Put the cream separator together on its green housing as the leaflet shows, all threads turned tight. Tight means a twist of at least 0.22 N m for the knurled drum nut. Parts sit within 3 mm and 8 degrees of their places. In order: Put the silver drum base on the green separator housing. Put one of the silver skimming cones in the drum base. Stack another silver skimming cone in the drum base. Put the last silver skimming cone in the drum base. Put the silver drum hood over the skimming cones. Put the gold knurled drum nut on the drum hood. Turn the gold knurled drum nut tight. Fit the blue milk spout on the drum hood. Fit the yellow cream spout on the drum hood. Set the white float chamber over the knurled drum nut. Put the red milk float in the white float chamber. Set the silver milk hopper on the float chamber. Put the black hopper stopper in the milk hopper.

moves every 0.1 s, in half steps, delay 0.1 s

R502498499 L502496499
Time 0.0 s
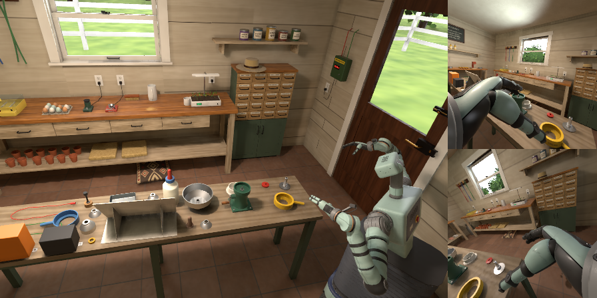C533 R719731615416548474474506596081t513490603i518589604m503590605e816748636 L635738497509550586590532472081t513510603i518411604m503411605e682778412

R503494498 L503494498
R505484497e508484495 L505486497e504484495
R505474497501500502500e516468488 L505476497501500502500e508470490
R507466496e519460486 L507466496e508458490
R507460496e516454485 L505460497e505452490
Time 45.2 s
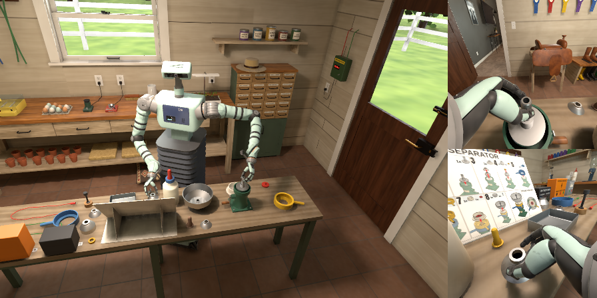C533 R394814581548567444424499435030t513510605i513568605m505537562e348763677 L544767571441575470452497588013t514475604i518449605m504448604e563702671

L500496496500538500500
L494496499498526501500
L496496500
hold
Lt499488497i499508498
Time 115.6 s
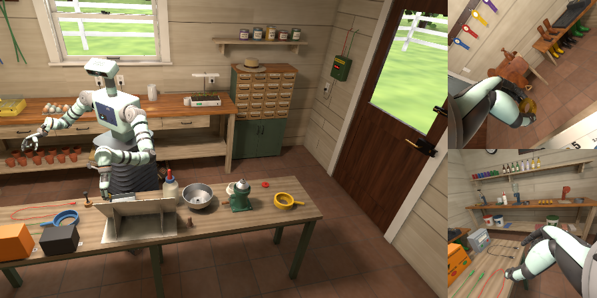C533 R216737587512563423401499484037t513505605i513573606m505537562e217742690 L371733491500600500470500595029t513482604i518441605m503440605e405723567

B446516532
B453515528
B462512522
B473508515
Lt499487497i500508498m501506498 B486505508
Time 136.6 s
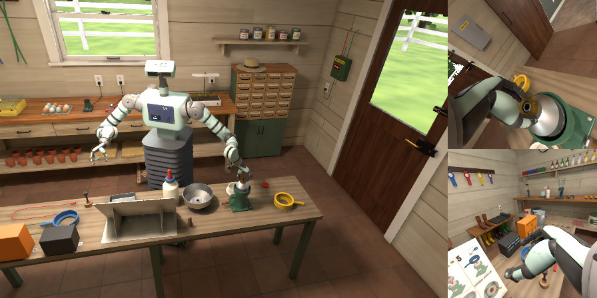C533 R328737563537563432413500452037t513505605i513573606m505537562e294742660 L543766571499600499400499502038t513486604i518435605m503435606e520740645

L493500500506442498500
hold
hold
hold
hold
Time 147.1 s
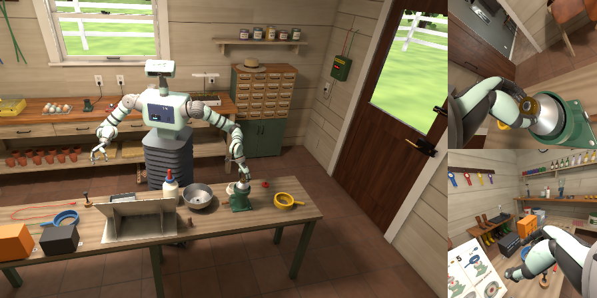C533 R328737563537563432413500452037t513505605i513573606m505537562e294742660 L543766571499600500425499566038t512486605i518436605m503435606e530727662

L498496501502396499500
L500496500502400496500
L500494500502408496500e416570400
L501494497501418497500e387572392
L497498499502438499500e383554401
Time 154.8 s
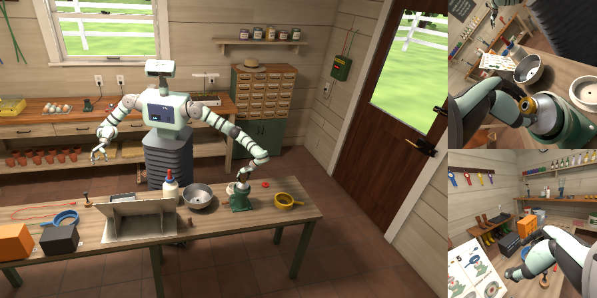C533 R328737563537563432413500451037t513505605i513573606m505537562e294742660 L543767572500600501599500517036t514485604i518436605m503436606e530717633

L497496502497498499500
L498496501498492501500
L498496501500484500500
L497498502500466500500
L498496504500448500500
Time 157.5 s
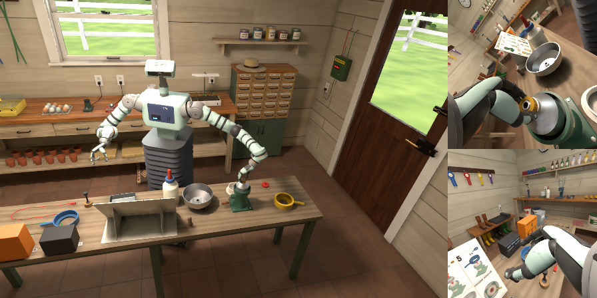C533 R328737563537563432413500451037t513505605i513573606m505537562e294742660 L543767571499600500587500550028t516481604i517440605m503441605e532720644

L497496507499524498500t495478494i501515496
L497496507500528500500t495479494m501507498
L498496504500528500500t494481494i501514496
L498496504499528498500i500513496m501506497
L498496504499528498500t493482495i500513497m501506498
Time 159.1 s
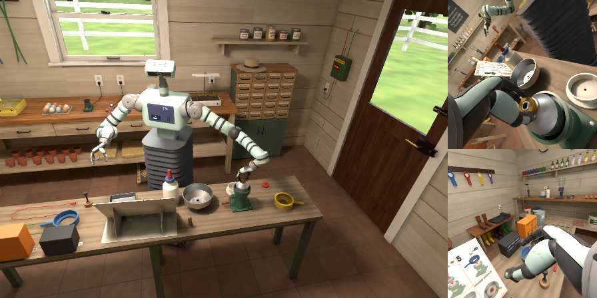C533 R328737563537563432413500451037t513505605i513573606m505537562e294742660 L543767571500600500600500504028t514481604i518440605m502441605e529717631

hold
L498496504500500500500
hold
hold
hold
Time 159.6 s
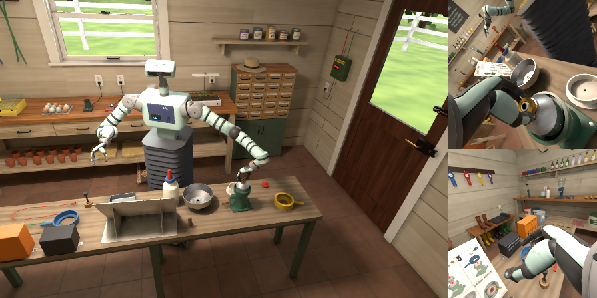C533 R328737563537563432413500451037t513505605i513573606m505537562e294742660 L543767572500600500600500505028t513481604i518441605m503440605e529717631

Lt496484496i500511498m501508498
Lt498493498i500504499m500503499
Lt500501500i500499500m500499500
hold
Lt499502500i500498500m500498500
Lt499502500i500498500m500498500
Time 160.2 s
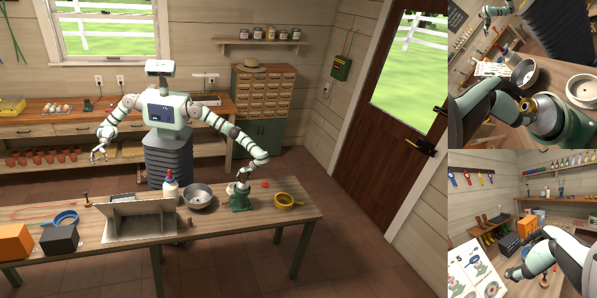C533 R328737563537563432413500451037t513505605i513573606m505537562e294742660 L543767572500600500600500504032t514483604i518438605m503438606e529717631

Lt499502500i500498500m500497500
Lm500499500
Lt500501500
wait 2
Lt500502500i500498500m501498500
L498496501499502498500
L498496501499496498500t500502500
L499496503500484500500
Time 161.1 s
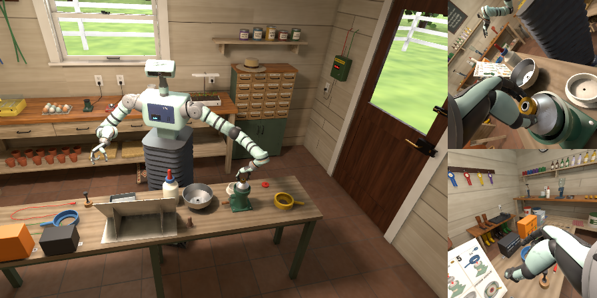C533 R328737563537563432413500451037t513505605i513573606m505537562e294742660 L543766571501600500600499504039t513486604i518435605m504434606e529717630

L499496503500460500500
L498496504500434500500
L498496504500422500500
L499496503498426501500
L499496503498454501500
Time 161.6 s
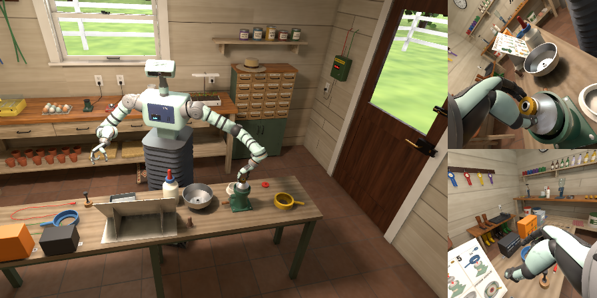C533 R328737563537563432413500451037t513505605i513573606m505537562e294742660 L543766571501600501585499553040t513487604i518435605m504434606e532719644

L499496503498484501500
hold
hold
L497496499t500497500i499503500m500504500
L496496500t500495500i499505500m500506500
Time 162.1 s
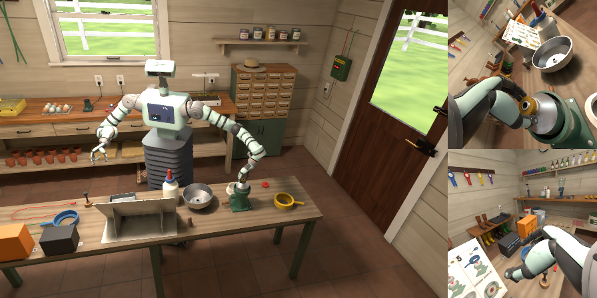C533 R328737563537563432413500451037t513505605i513573606m505537562e294742660 L543767571500600500577500564040t513487604i518435605m504434606e533720650

L497496502t500495500i500505500
Lt500495500i500505500m500506500
Li500503499m500502499
L499496503499502498500t501486497i500509498m500505498
L499496503499510498500t502476493i499515496m500508497
L499496503500518500500t502474491i499517495m500509497
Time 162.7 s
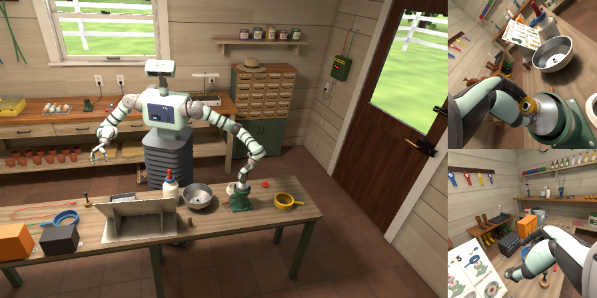C533 R328737563537563432413500451037t513505605i513573606m505537562e294742660 L543767571501600500577500563030t513482605i518439605m504440605e533720649

L498496501500524500500t502473491i499519495m500511497
L497496502500524500500
L497494502500516500500
Lt498475492i500518495m501509497
L498496504t497477492i500516495m501507497
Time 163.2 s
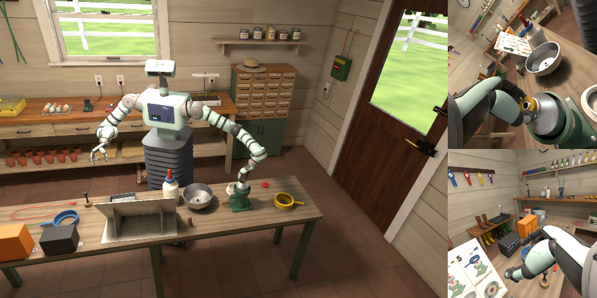C533 R328737563537563432413500451037t513505605i513573606m505537562e294742660 L543767571500600500587500549027t516481605i517440605m503442605e532719644

Lt496479494i500514496m501506498
L498496504500502500500t495481495i500513497
L499496506500512500500t495482495i500512497m501506498
L499496506498524501500t494482495
L499496506500528500500t494483495
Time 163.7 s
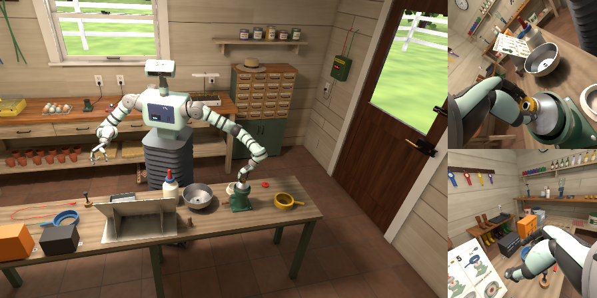C533 R328737563537563432413500451037t513505605i513573606m505537562e294742660 L543767571500600500590500543028t516481604i518440605m503441605e532719642

L499496503499528498500t494482495i500513497
L499496503499528498500t494480494i500514496m501508497
L499494503500526500500t493479494i500515496
L499496503500518500500t492479493
Lt491479493
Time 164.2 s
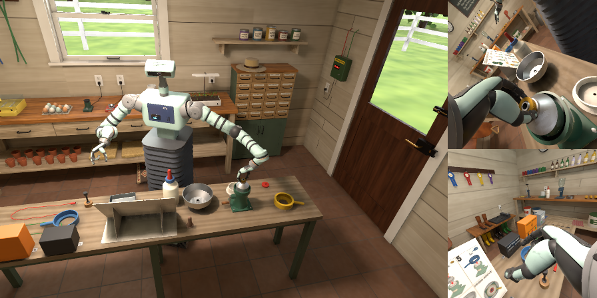C533 R328737563537563432413500451037t513505605i513573606m505537562e294742660 L543767572500600499598500521027t518480604i518440605m502441605e530717635

Lt490480493
hold
Lt489481494m502509497
L498494501502510499500
L499494498502520499500
L499496498502524499500
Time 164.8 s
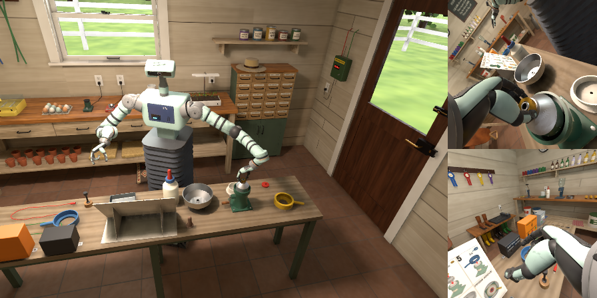C533 R328737563537563432413500451037t513505605i513573606m505537562e294742660 L543767572500600500599500517027t518480604i518441605m502441605e530717634

L500494500500524500500t488482494i499513496
L498496501500516500500
Lt492482494m502507498
L498494504
Lt493479493i499515496m502508498
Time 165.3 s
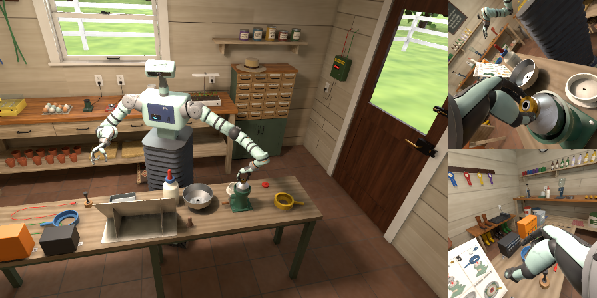C533 R328737563537563432413500451037t513505605i513573606m505537562e294742660 L543767571500600500600500502028t513481604i518440605m503441605e529716629

Lt496484496i499512497m501506498
Lt498495499i500504499m500502499
Lt500501500i500499500m500499500
Lt500501500i500499500
Lt499502500i500498500m500498500
Lt499502500i500498500m500498500
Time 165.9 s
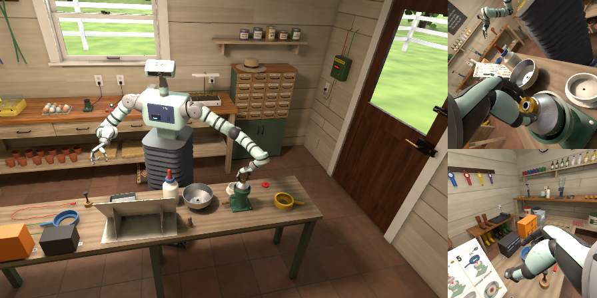C533 R328737563537563432413500451037t513505605i513573606m505537562e294742660 L543766571500600500600500502032t514483605i518438605m503439606e529716629

Lt499502500i500498500m500498500
Li500499500m500498500
Li500501500
Li500501500m501499500
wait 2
L497466502503492501500t500505500i500495500m500495500
L488438500506482501500t500507500i500493500m500493500
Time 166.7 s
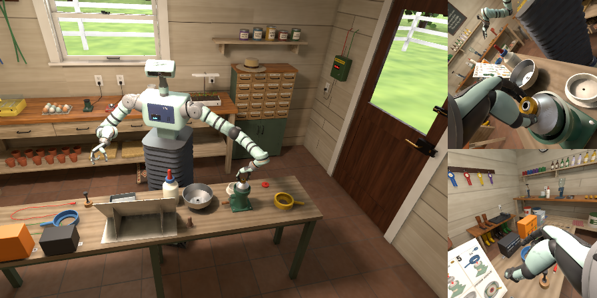C533 R328737563537563432413500451037t513505605i513573606m505537562e294742660 L543766571500600501600500503036t513485605i518437605m504436606e529716629

L465444496511466503500
L437464490516452507500
L411486483517446508500
L393504480516446511500
L385516478515446512500
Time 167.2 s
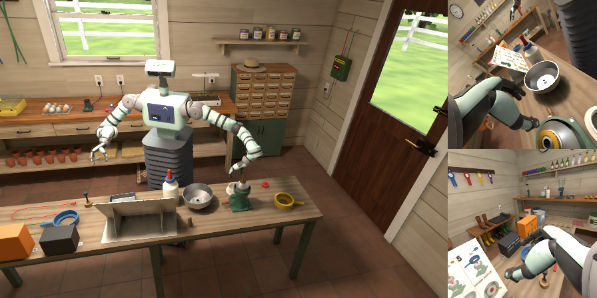C533 R328737563537563432413500451037t513505605i513573606m505537562e294742660 L527756568494599513591500541049t513492605i518430605m504429606e533712638

L385520478514446515500e492538521
L394518482512444516500
L404516487511444517500
L416510491509442518500
L430506494507442519500
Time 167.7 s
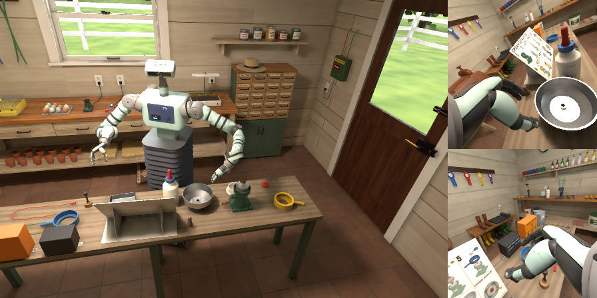C533 R328737563537563432413500451037t513505605i513573606m505537562e294742660 L498762563473595518559501581050t513492605i518430605m504429606e532720644

L441504497506442520500
L450502499503442519500e494522535
L453502501501444521500e490528532
L455502500501444521500e486534530
L455502500500444519500e473554529
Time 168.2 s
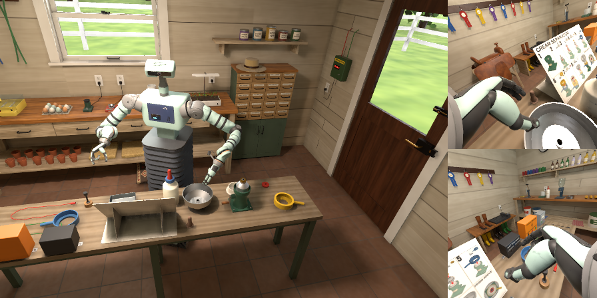C533 R328737563537563432413500451037t513505605i513573606m505537562e294742660 L481763561449586499502502600050t513492605i518430605m504429606e530726654

L456500497498444520500e453576527
L457502496496442519500e432594527
L458502493493442519500e409602524
L460506492492446517500
L462510493491448515500
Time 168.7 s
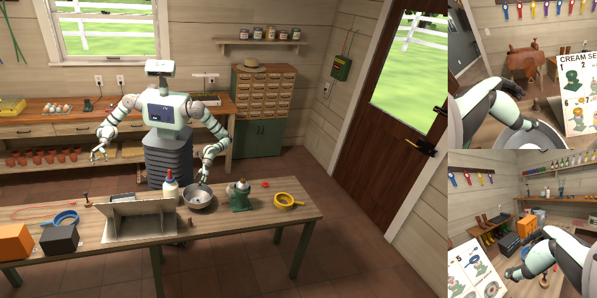C533 R328737563537563432413500452037t513505605i513573606m505537562e294742660 L470764559443576469454502589050t513492605i518430605m504429606e516746660

L468514494492454514500
L473520495493462511500
L482528497494468509500
L488530500496476505500
L494518502497486502500
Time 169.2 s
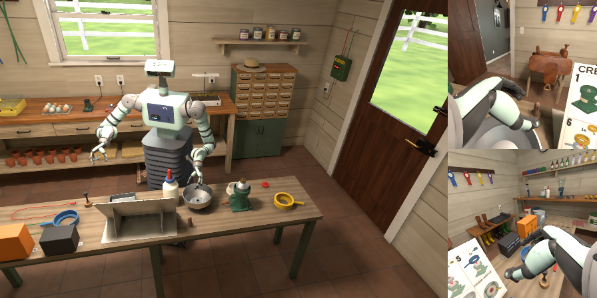C533 R328737563537563432413500452037t513505605i513573606m505537562e294742660 L464770556451567444425500566050t513492605i518430605m504429606e487763665

hold
L501500502
hold
hold
B500496506
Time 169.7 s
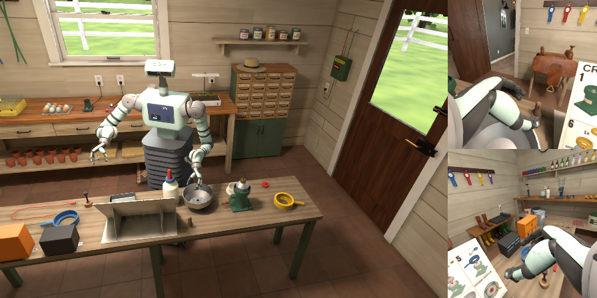C533 R328737563537563432413500451037t513505605i513573606m505537562e294742660 L463772556453566441422500563050t513492605i518430605m504429606e481764666

B500488515
B501480526
B501472536
B501465546
B502458554
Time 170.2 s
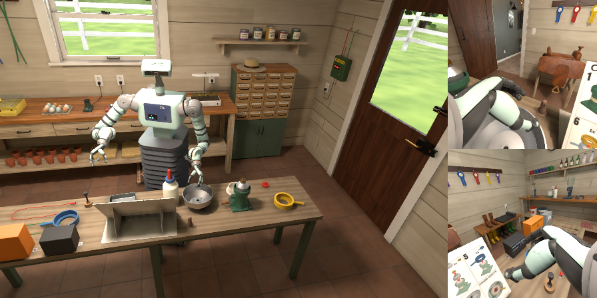C533 R329737558543563436417499444037t513505605i513573606m505537562e287742653 L464772564458566437417500555050t513492605i518430605m504429606e473764673

B503452561
B504448568
B504445573
B504442575
B505440577
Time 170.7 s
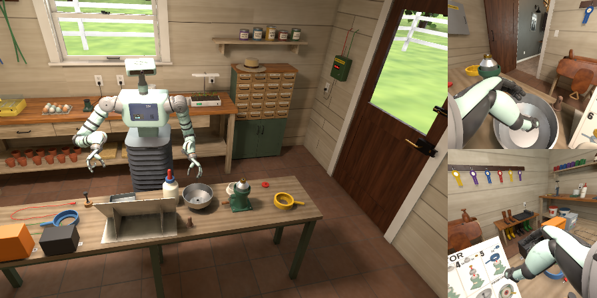C533 R332737545558563449434499424037t513505605i513573606m505537562e269742627 L462771584476566429405500532050t513492605i518430605m504429606e445764692

B505441577
B504442576
B504444573
B504448568
B503452562
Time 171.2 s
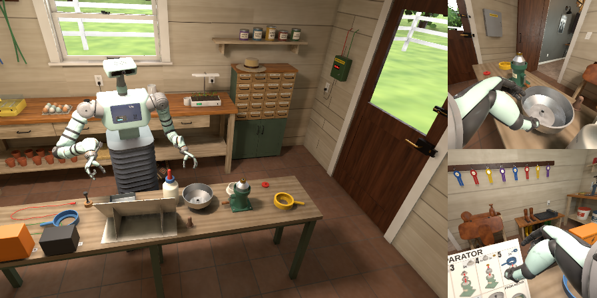C533 R340737531571563468459500409037t513505605i513573606m505537562e256742591 L453771606498566425400501504050t513492605i518430605m504429606e406764705

B502458555
B502464546
B502471537
B501479527
B500488516
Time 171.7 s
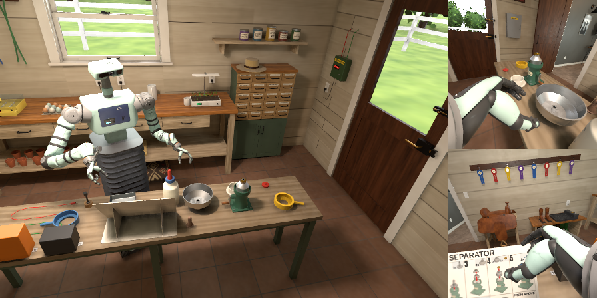C533 R347737523575563482476500403037t513505605i513573606m505537562e254742565 L445771617511566426401501485050t513492605i518430605m504429606e378764706

hold
hold
hold
hold
hold
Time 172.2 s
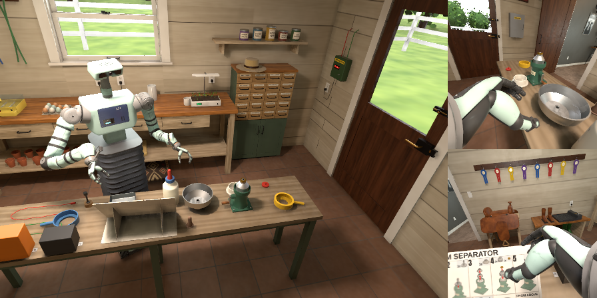C533 R349737523575563483478500402037t513505605i513573606m505537562e254742562 L445772619512566426401500484050t513492605i518430605m504429606e374764706

hold
hold
hold
hold
hold
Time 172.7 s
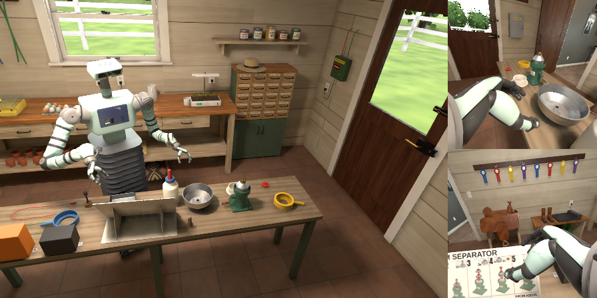C533 R349737522576563483478500402037t513505605i513573606m505537562e254742562 L444771619512566426401500484050t513492605i518430605m504429606e374764706

Rt500498500i501503500m500500505
Rt500493500i502509500m499502519
Rt500488499i504513499m498521536
Rt500486499i504513499m498548537
Rm499550523
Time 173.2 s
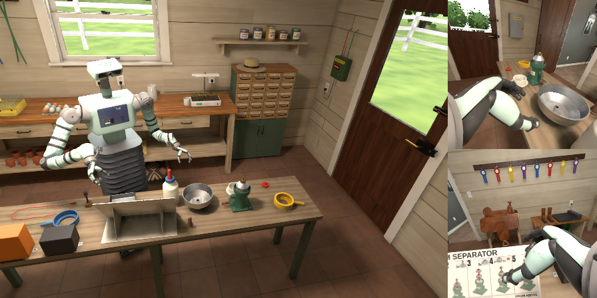C533 R349737522576563483478500402063t513495604i516585605m503555599e254742562 L445771619512566426401500484050t513492605i518430605m504429606e374764706

Rm500528506
Rm500514499
hold
hold
hold
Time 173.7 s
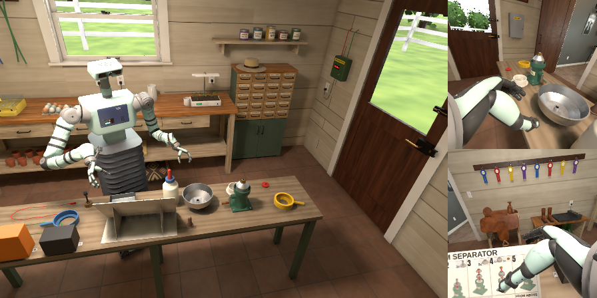C533 R349737522576563483478500402081t513489603i517589604m503589605e254742562 L445772619512566426401500484050t513492605i518430605m504429606e374764706

R471518495t500509501i500491501m500495500
R440542488501498502500t500515501i500486501m500489500
R420556482502496503500t500515501i500486501m500488500
R411564478502496503500t500512500i500488500m500488500e400468537
R408568478501496502500t500512500i500488500m500488500e406462538
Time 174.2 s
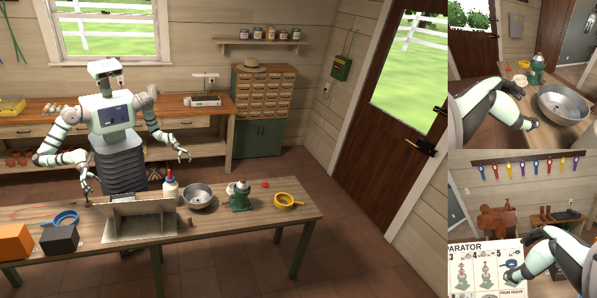C533 R335748519575565485480500402060t513504605i517575605m503579605e241740566 L445771619512566426401500484050t513492605i518430605m504429606e374764706

R408568478501496502500t500513500i500489500m500488500
R408570478502496503500t500513500i500488500m500488500
R410568477502496503500i500495500m500488500
R411568478502496503500t500503500i500495500m500495500
R411570478502496503500t500502500m500495500
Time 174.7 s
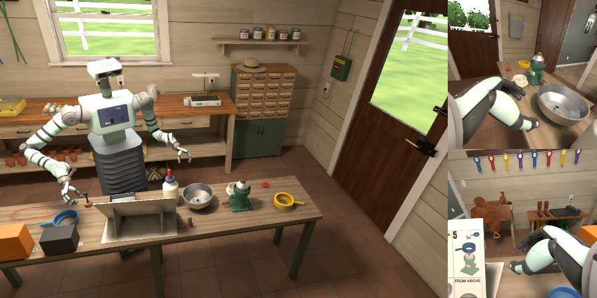C533 R310768513574567489484502401027t513520605i517559605m503560605e219730577 L444771619512566426401500484050t513492605i518430605m504429606e374764706

R411570478500496504500t500502499i500496499m500499499e474472514
R411570478t500501500i500499500m500498500
R416568479502498503500t500503500i500497500m500499500
R424566481502496503500t501507499i500495499m500497500
R436560484t500500501i500501500m500499500
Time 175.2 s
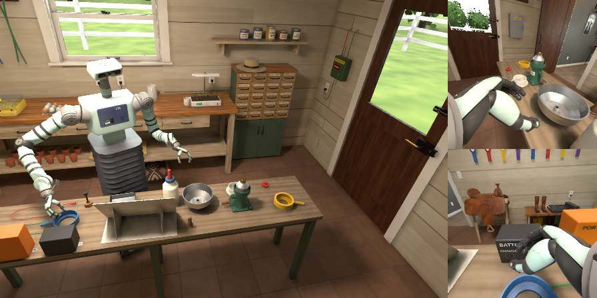C533 R285788507572569493488503401021t513523604i517555605m503558605e213724581 L444771619512566426401500484050t513492605i518430605m504429606e374764706

R449552487502498503500t500498500i500502500
R463546490
R477538493
R490520499499500503500
hold
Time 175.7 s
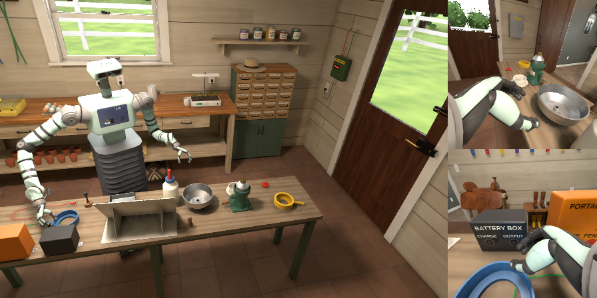C533 R274802504571570495490504401022t513522604i517556605m503557605e216726579 L444771619513566426401500484050t513492605i518430605m504429606e374764706

hold
R501496502
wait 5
R508512502
R514528500
R514532500
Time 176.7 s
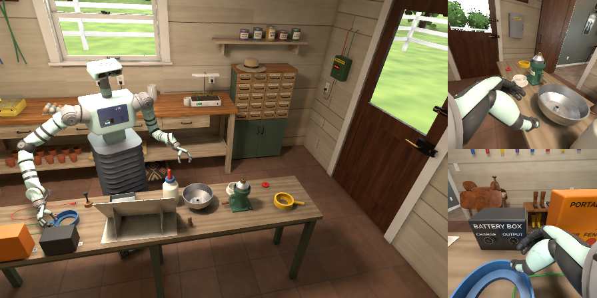C533 R274804504571571495490503401022t513522604i517556605m503557605e217728579 L444771619513566426401500484050t513492605i518430605m504429606e374764706

R513530499500500500500
R510528501
R507522500500500500500
R506518501
R504516502
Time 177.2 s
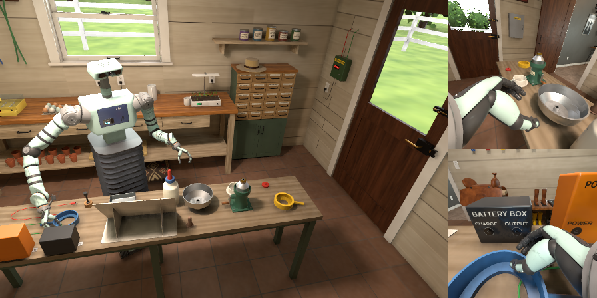C533 R277813503571570495490504401022t513522604i517556605m503557605e223734578 L444771619512566426401500484050t513492605i518430605m504429606e374764706

hold
hold
hold
R501498502t500503500i500498500m500497500
Rt500505500i500496500m500495500
Ri500496500
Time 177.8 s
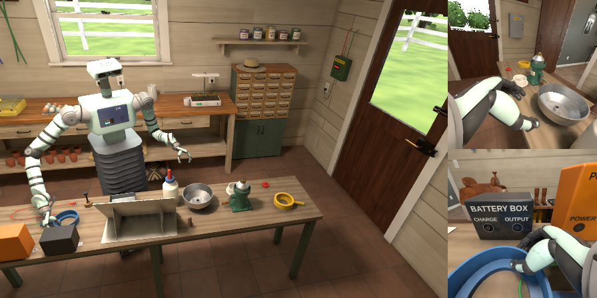C533 R278815504571570495490504401021t513523604i517556605m503556605e224736578 L444771619513566426401500484050t513492605i518430605m504429606e374764706

Rt500504500i500496500m500495500
Rt500504500i500496500m500495500
Rt500504500i500496500m500495500
Rt500504500i500495500m500495500
Rt500504500i500495500m500495500
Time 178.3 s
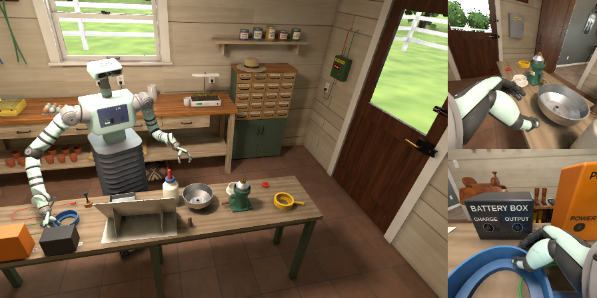C533 R278815504571570495490504401007t513529604i517550605m503548605e224736578 L444771619513566426401500484050t513492605i518430605m504429606e374764706

Rt500504500i500495500m500495500
Rt500504500i500495500m500498500
Rt500505498i500497498m500498498
R501496502t501516493i499491495m501494496
Rt503525487i499485491m501491495
